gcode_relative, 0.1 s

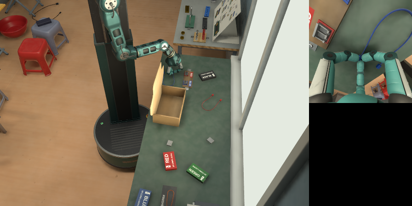R 13 354 802, 0 0 -100, -20 -98 0, 8, tips 0 -13 136, 11 6 137, -10 6 137. Base. Camera 1394 4 2180, -64 10 -76, 18 98 -2

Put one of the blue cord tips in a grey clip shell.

G91 G1 X0.0 Y0.0 Z0.0 A0.0 B0.0 C0.0 S0.0
M100 (thumb) 0.0 1.3 -0.1
